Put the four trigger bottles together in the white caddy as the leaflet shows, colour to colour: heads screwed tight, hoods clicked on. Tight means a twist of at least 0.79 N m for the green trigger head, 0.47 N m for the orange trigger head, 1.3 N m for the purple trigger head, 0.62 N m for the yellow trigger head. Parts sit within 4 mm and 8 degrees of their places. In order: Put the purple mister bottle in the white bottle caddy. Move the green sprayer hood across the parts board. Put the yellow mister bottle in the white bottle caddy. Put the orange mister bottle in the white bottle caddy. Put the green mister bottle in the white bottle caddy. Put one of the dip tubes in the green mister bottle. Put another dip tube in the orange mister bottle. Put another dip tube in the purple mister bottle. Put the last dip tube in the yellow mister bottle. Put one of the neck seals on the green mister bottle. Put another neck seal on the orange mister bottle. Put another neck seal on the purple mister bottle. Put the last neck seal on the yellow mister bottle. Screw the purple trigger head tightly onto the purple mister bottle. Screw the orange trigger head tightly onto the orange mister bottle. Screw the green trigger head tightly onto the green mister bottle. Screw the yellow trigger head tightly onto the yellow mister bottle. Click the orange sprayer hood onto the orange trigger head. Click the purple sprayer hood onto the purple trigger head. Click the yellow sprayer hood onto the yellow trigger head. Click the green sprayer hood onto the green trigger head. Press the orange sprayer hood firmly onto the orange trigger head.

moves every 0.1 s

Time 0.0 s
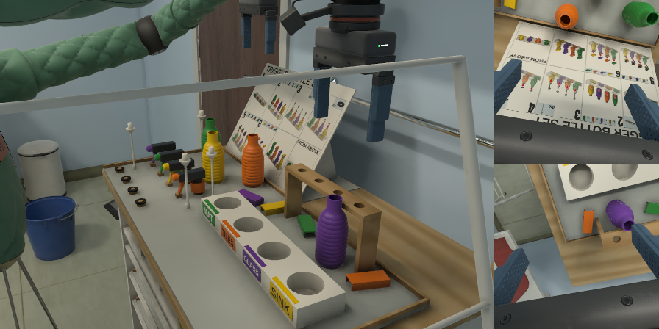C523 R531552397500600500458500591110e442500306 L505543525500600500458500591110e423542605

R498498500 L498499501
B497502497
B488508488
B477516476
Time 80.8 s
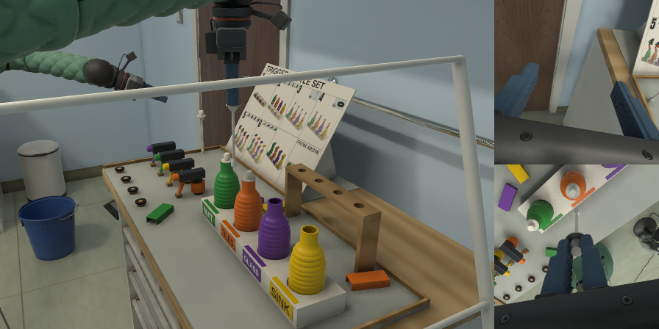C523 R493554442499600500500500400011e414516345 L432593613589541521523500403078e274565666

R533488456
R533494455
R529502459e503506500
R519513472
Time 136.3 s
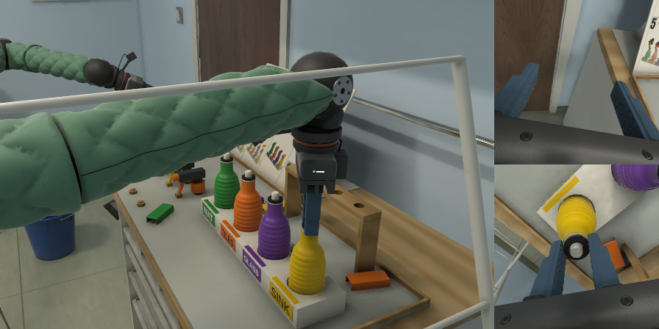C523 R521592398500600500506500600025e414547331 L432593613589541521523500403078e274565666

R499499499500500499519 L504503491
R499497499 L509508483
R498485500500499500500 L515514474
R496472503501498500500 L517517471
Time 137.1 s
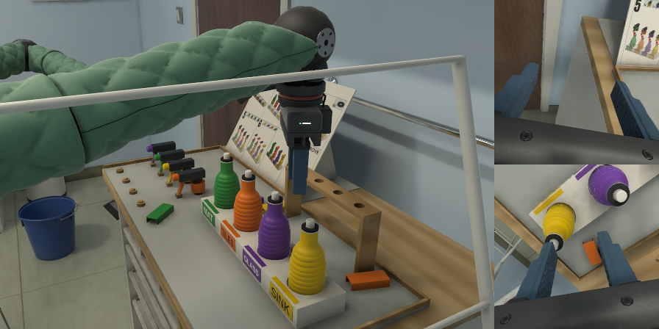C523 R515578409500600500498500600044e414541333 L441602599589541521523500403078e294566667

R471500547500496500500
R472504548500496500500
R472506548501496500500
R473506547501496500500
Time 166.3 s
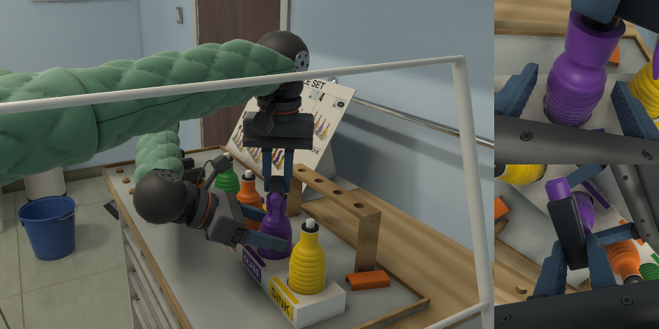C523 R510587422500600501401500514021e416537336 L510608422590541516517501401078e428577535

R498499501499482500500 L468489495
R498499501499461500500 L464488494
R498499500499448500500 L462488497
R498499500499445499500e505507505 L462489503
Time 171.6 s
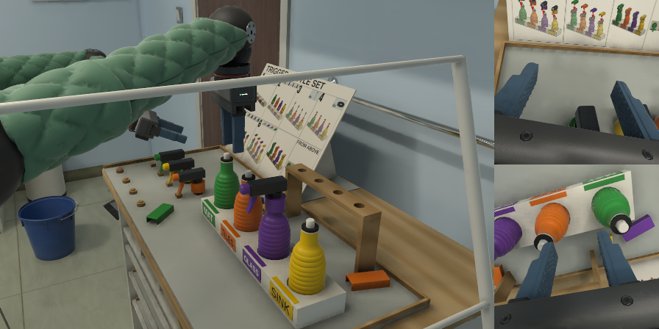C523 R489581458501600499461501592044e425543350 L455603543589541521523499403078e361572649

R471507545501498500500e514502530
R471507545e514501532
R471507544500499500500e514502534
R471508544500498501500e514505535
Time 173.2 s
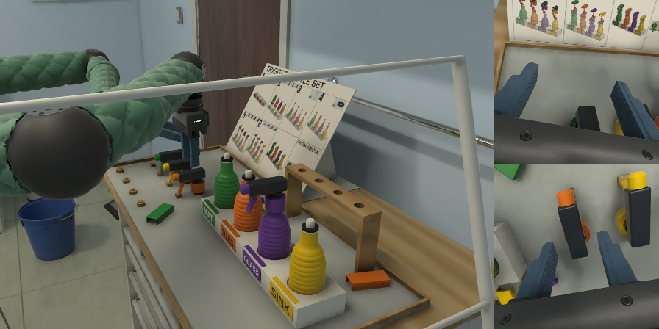C523 R464606501500600500455501589044e437552378 L455603544589541521523499403078e361572649

R505507501501500500500
R507512502
R507515502
R504515501
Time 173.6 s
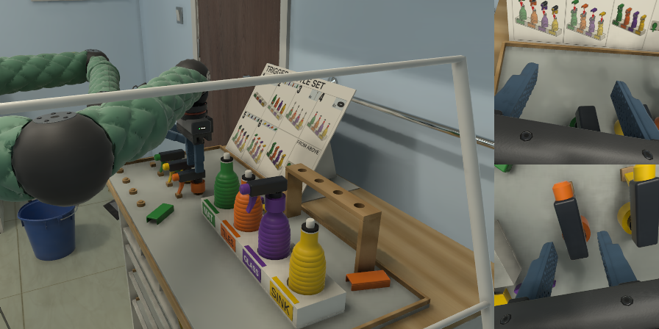C523 R467611502500600500455500589044e437555379 L455603543589541521523499403078e361572649

R501515500
R499512499
hold
R499500499
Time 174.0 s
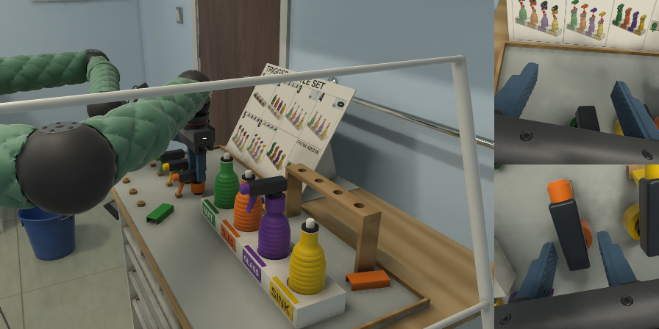C523 R467617502500600500455500589044e438558379 L455603543589541521523499403078e361572649

hold
hold
R499499499500500500460
R499499499500500500460
R499498499500500500460
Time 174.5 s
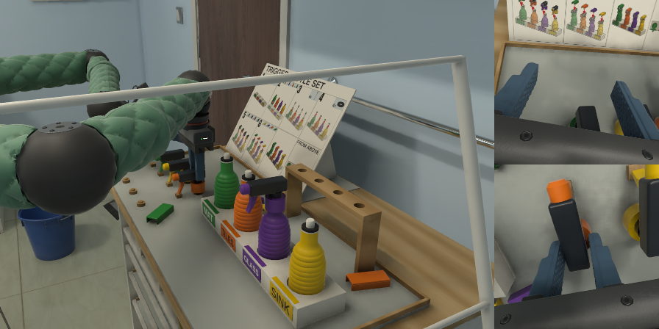C523 R467617503500600500455500589021e438558379 L455603544589541521523499403078e361572649

R499498499500500500473
hold
hold
R499494499
R499483499
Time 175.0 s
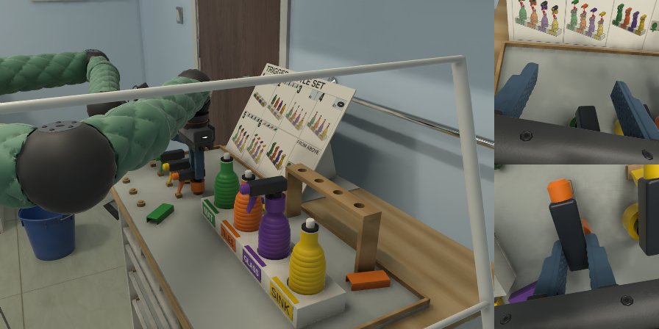C523 R467615503500600500455500589021e438557380 L455603543589541521523499403078e361572649

R499470499
R499458498501501500500e499481502
R500451497
R502446493500502500500
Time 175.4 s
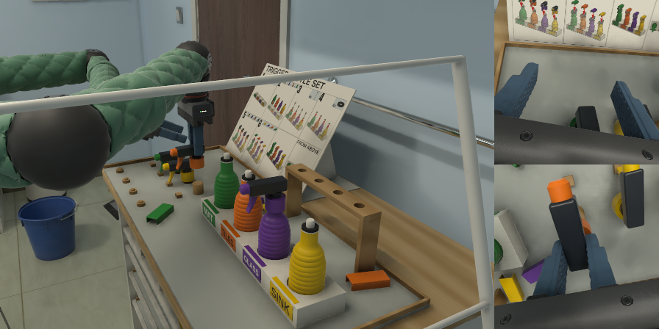C523 R468598502500600501456499590021e437549379 L455603543589541521523499403078e361572649

R505448486499502500500
R511452477500503500500
R517459468500503500500
R521469460500502500500
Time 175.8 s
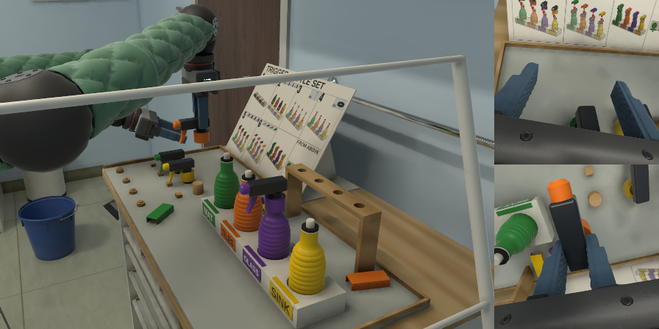C523 R473579492500600501460500592021e434541373 L455603543589541521523499403078e361572649

R523477455500502500500e491495474
R524485452500502500500e491499474
R525489452500502500500e491501475
R526490451500502500500
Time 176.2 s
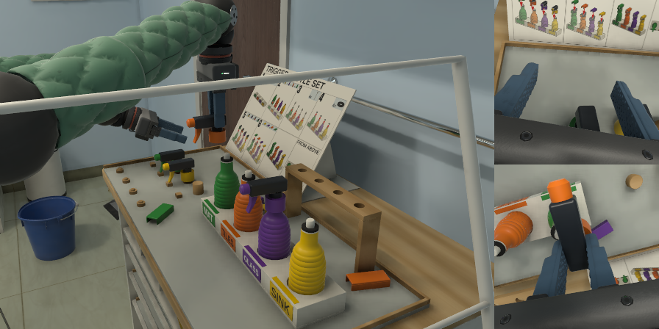C523 R484574472500600501462499593021e429539360 L455603543589541521523499403078e361572649

R526490451500502500500
R525491451500502500500
R525494452500502500500
R525498451499502499500
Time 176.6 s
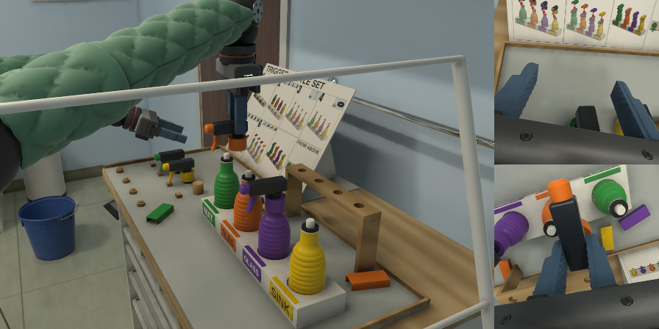C523 R494571451500600501465499594021e424540349 L455603543589541521523499403078e361572649

R521506458499502499500e494506486
R513514472500502500500
R506517486500502500500
R502510496
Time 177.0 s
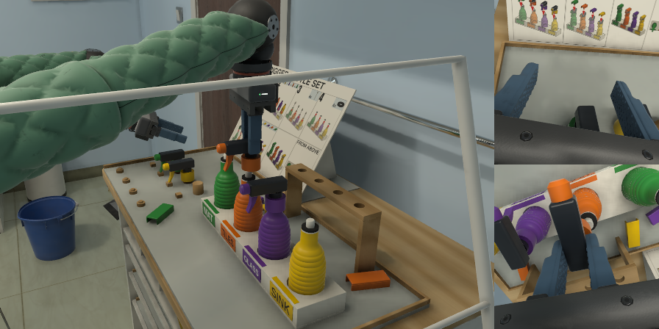C523 R499577441500600501467499595021e421542343 L455603543589541521523500403078e361572649

hold
hold
hold
hold
R496500506
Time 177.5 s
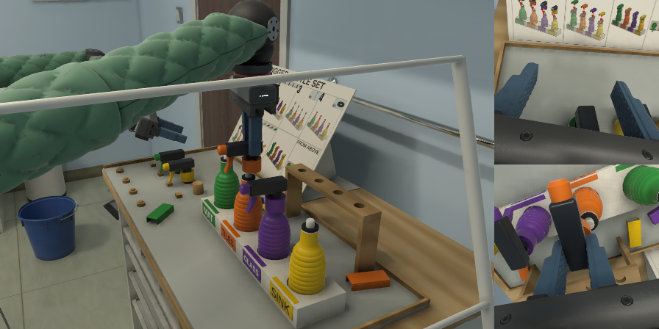C523 R500577441500600501468499595021e421543343 L455603543589541521523499403078e361572649

R494502513
R494507511
R497510505
R498508500
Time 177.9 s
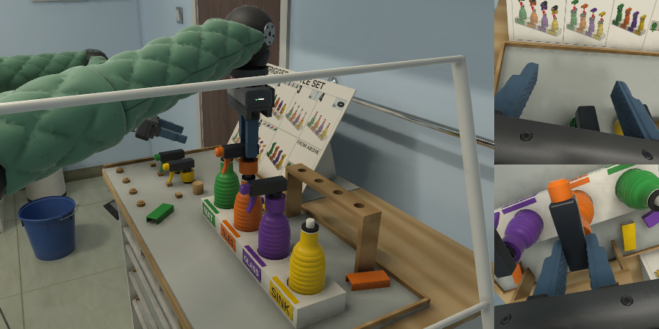C523 R498580445500600501468500595021e422544345 L455603543589541521523499403078e361572649

hold
hold
hold
R499498500
hold
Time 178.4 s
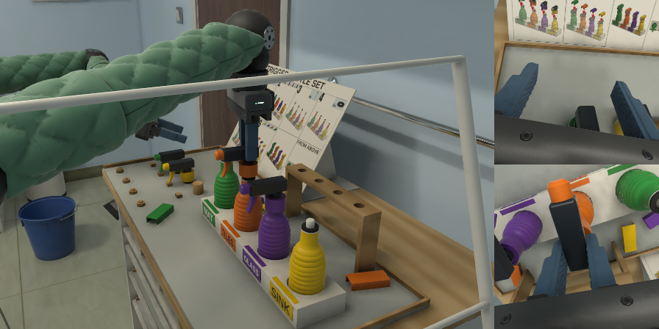C523 R498581445500600501468499595021e422545345 L455603543589541521523499403078e361572649

R499498500
R499498500
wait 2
R498500499
R498502499
R499504499
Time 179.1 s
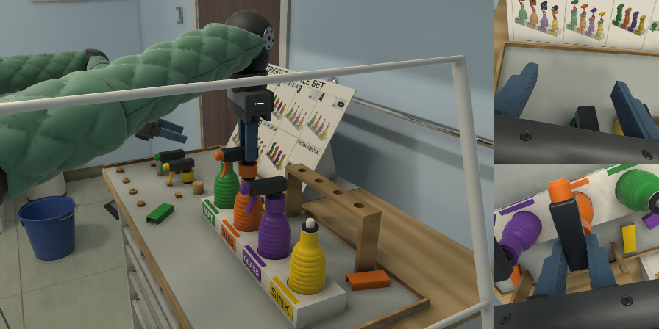C523 R498582445500600501468499595021e422545345 L455603543589541521523499403078e361572649

R499504499
R499504499
R499504499
R499504499
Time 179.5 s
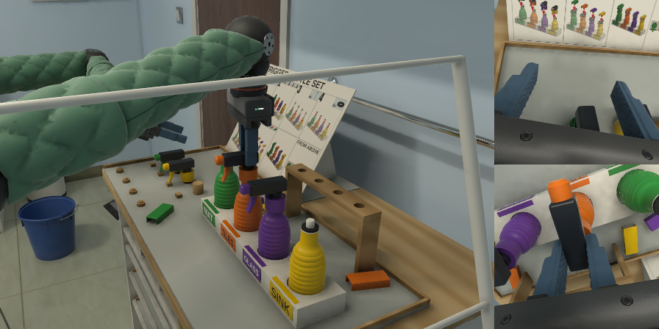C523 R498584445500600501468499595021e422546344 L455603543589541521523499403078e361572649

R499504500
R499504500
R499504499
R499503499
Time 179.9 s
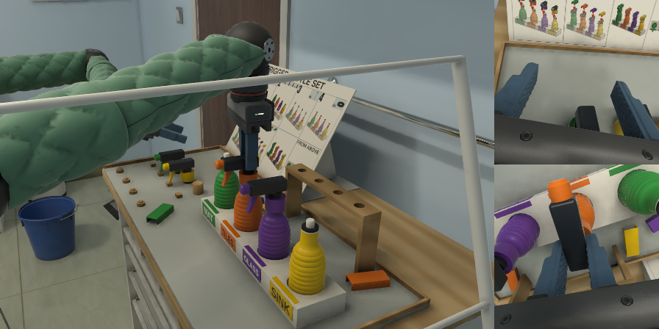C523 R498586445500600501468499595021e422547344 L455603543589541521523499403078e361572649

R499499499
hold
R499499499
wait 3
R499503499 L499498486
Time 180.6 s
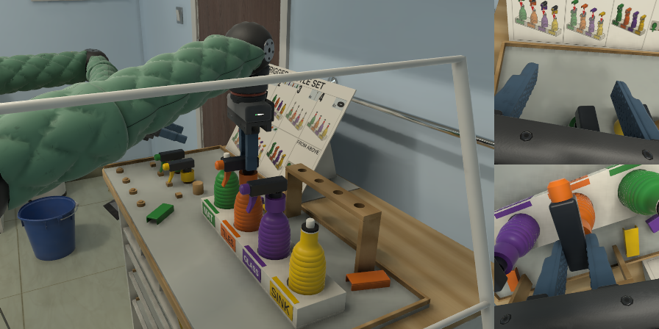C523 R498586445500600501468499595021e422547344 L455603543589541521523499403078e361572649

R499508499500502500500 L498498471
R499508498500511500500 L498498457
R499508498500524500500 L499498447
R500508498500539501500 L500498444e554506457
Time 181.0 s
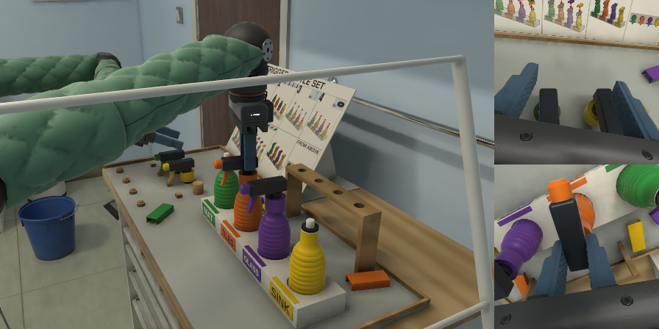C523 R498586445501600501483500599021e422547344 L454602528589541521523499403078e377574638

R500508499500551501500 L501498443e553502454
R499508499500555500500 L503497445e548505454
R498508499500557499500 L505497445e545508451
R498508499500557500500 L508497446e541507451
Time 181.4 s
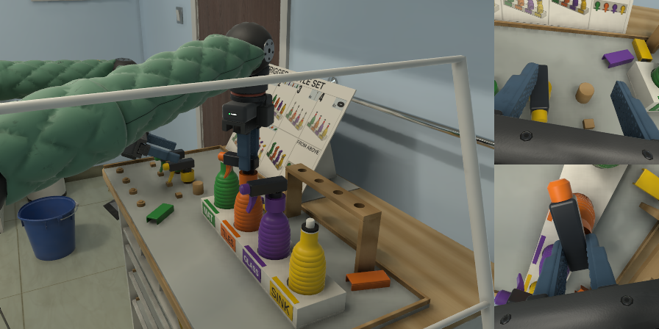C523 R498586445500600500557499582021e422545344 L455602504589541521523500403078e397575617

R499508499500557500500 L510498446e538505450
R499508499500556500500 L513498447e534504450
R499508500500556500500 L516498448
R499508500500558500500e502500504 L519498448500501500500
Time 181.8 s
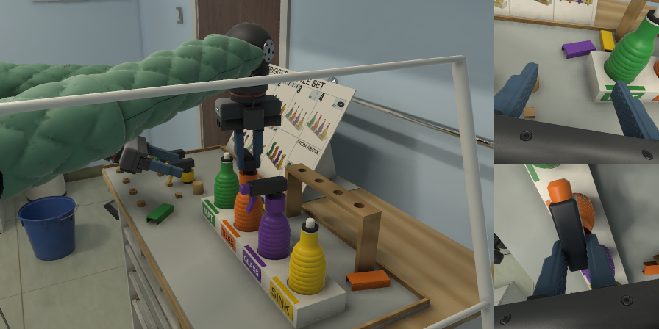C523 R498586445500600501599500516021e422544344 L461602482589541521523500403078e412576595

R499508500500558500500e502500504 L521498449
R498507500500557500500e502500504 L522498451
R498507500500558500500e502501503 L523498450
R499507500500558500500e503500505 L523498451
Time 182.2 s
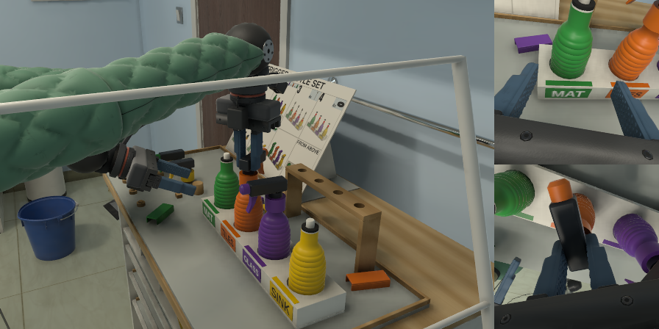C523 R498586445501600501578500438021e421541344 L470602460589541521523500403078e421577573

R499507500500557501500 L522498453
R498507500499558501500 L521499461
R498507500499557500500 L521500472
R498507501500557500500e502499504 L520501487
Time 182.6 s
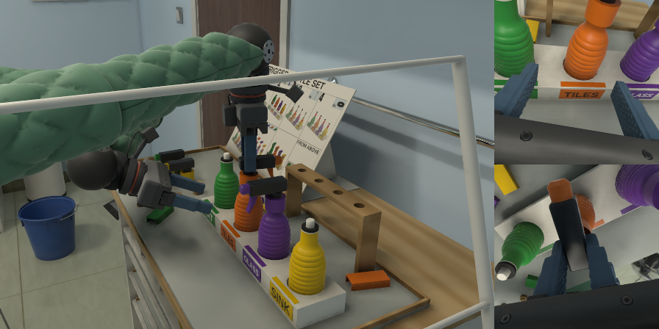C523 R498587445501600501508501400021e421539344 L479602443589541521523500403078e425577557

R498507501500557501500e503498506 L519503497
R499507501500558501500e503498506 L518504503
R498507501500557501500 L517504505
R498507500500558501500 L518504506
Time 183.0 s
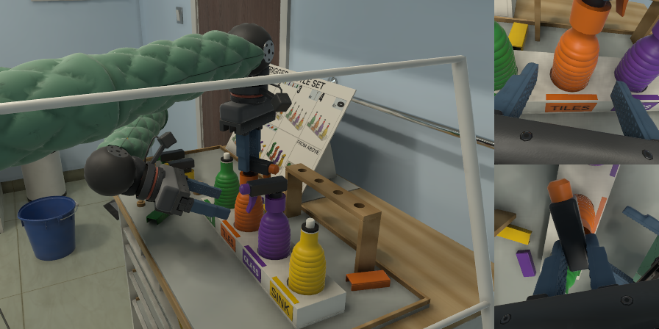C523 R498587445501600501432501427021e421536345 L487604442589541521523500403078e425578556

R498506500500557500500 L518504506
R498506500500558501500 L518504506
R498506500500553501500e503498506 L517504506
R498502501500533501500 L516504506
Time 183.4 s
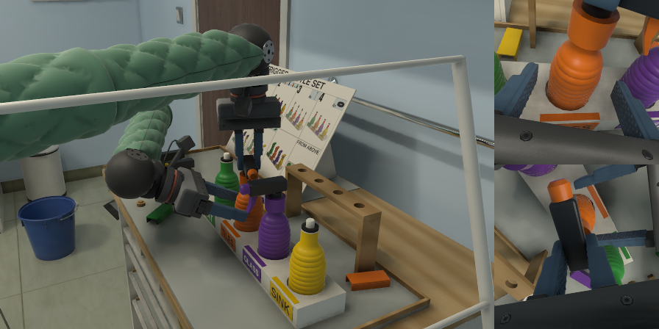C523 R498587445501600501400501498021e420533345 L495607444589541521523500403078e425578557

R498499501500512500500 L515503505
R498498501500491500500 L509501503
R498498501500477500500
R498498501500462500500
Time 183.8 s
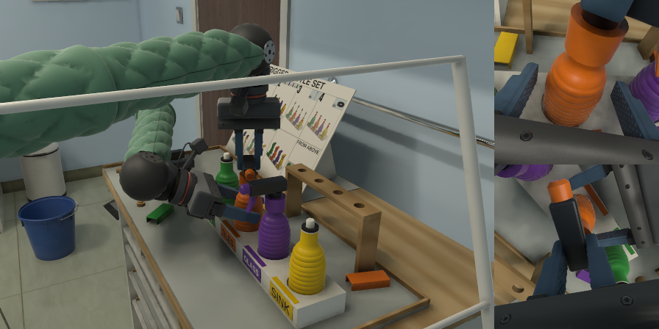C523 R498587445500600501400500493021e420533345 L500608445589541521523500403078e425579557

R498498501500451499500
R498498501500446499500e505509505
R499498501499445499500
R499498501499445499500
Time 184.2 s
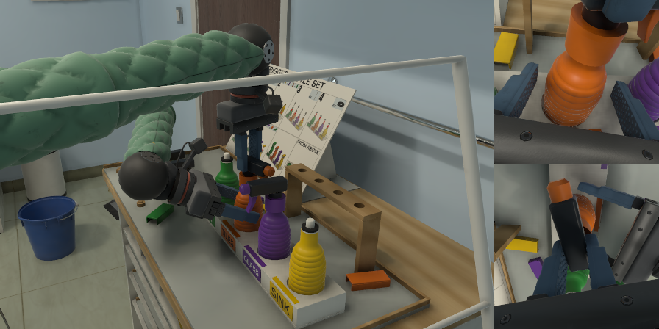C523 R498586445500600501432501427021e420536344 L500608445589541520522500403078e425579557

R499499501500445500500
R498498501500445500500
R498498501500445500500e505509505
R498499501500444499500
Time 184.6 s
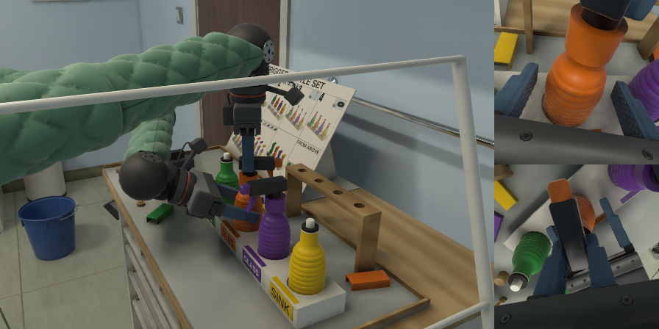C523 R498587445500600501506501400021e421539344 L500608445589541520523500403078e425579557

R499498501500445499500
R499498501500446500500
R499498501499446500500e504508505
R499499501500445500500
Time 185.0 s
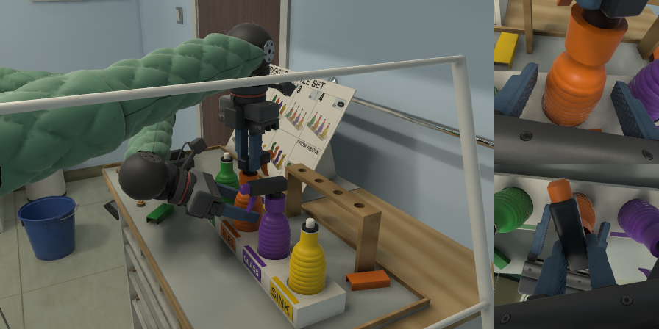C523 R498587445500600501576500435021e422541344 L500608445589541520522500403078e425579557

R498498501500444500500
R498498501500444500500
R499498501500446499500e504507505
R499499501500444499500
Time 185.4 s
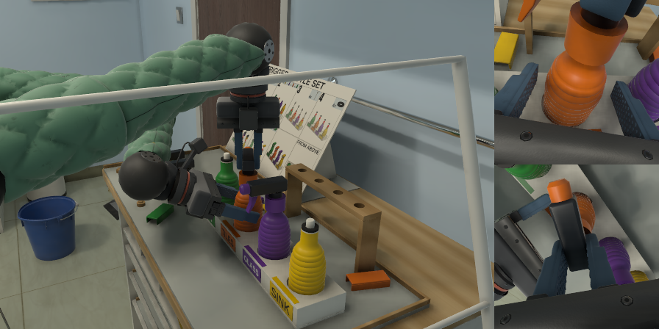C523 R498586445500600501600500509021e422544344 L500608445589541520523500403078e425579557

R499499501500444500500
R499499501499445500500
R499498501499446500500e504506506
R498498501500444499500
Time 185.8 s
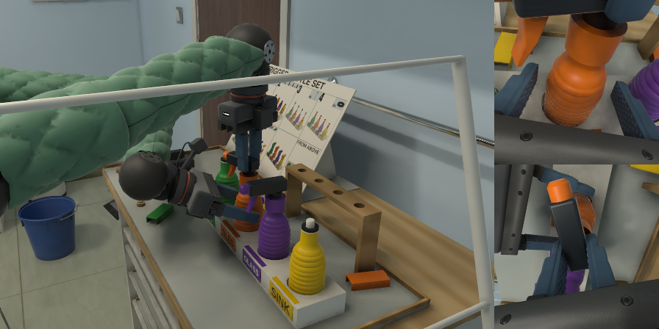C523 R498587445500600500562500578021e422546344 L500608445589541520522500403078e425579557

R498498501500445500500
R499498501500444500500
R499499501500449500500e504505506
R499500501500466500500
